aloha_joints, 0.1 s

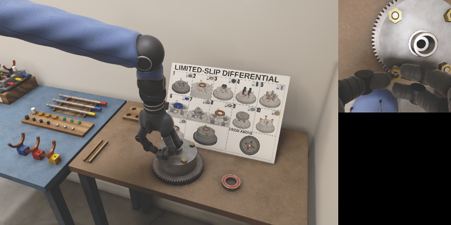R joints 109 0 105 112 69 11 -72, 547 -675 891, 0 -1 -100, -63 -77 0, 6, tips 0 -17 159, 15 16 160, -15 7 159. Torso joints 617. Base. Camera -131 -587 1524, 81 -15 -57, -22 -97 -6
[1.899, -0.003, 1.838, 1.957, 1.196, 0.195, -1.265, 0.04, 0.000, -0.017, 0.159, 0.015, 0.016, 0.160, -0.015, 0.007, 0.159, 0.617, 0.000, 0.000, 0.000]

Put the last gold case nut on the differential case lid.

[1.896, -0.003, 1.841, 1.957, 1.195, 0.190, -1.264, 0.00, 0.000, -0.015, 0.157, 0.015, 0.012, 0.158, -0.015, 0.007, 0.159, 0.617, 0.000, 0.000, 0.000]
